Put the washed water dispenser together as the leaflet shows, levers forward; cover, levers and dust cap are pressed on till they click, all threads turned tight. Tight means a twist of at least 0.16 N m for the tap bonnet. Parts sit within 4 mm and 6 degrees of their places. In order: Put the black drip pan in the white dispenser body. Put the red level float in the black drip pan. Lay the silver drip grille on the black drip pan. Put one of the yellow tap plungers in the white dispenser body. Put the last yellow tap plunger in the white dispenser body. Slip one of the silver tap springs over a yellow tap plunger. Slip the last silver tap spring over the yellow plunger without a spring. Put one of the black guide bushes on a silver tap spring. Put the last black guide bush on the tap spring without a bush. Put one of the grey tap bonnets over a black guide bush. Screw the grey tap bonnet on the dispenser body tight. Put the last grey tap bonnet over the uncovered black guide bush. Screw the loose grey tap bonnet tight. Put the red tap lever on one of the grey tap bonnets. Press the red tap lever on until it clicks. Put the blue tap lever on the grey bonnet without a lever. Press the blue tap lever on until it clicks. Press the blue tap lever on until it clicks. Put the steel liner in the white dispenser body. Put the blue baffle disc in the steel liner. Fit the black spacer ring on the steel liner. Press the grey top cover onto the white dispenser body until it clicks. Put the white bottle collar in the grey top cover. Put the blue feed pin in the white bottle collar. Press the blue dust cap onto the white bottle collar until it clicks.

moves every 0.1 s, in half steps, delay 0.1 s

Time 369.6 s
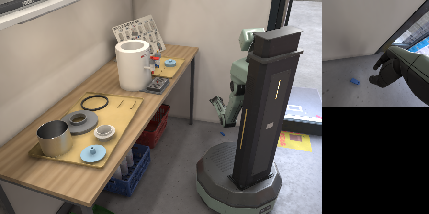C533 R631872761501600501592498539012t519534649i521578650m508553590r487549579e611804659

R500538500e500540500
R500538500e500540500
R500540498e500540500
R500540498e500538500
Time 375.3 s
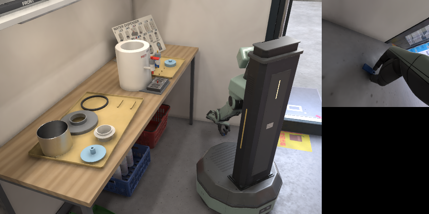C533 R632916760513596475591499541005t519540649i521575650m508553590r487549579e607811688

Rt500503499i500498499
Rt501507497i501493498m500500497r500500498
Rt502512495i502489496m500499496r500500496
R500494500t502513496i502488496
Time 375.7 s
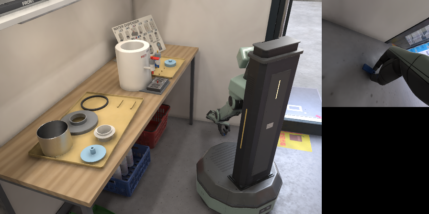C533 R632916760513596475591499541003t519541649i521574650m508553589r487549579e607811688

R500484500i502487496m500500496r500500497
R500476500m500500496r500500497
R500476498t501514496m500500496r500500497
R500482498m500500496r500501497
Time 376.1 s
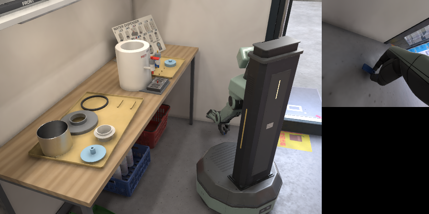C533 R632913760513596475591499541001t519542648i521573649m508552584r487549574e607815684

Ri502487496m500500496r500501497
Rt502513496m500500496r500501497
Rt501508497i501491497m500500497r500501497
Rt501505499i501495499m500501498
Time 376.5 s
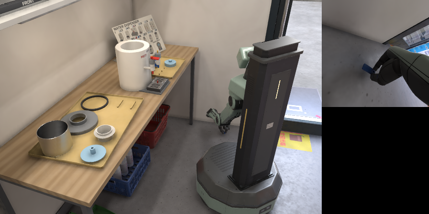C533 R632911760513596475591499541001t519543648i521573650m508552579r487550570e608817681

Rr500501499
hold
hold
hold
R500496500
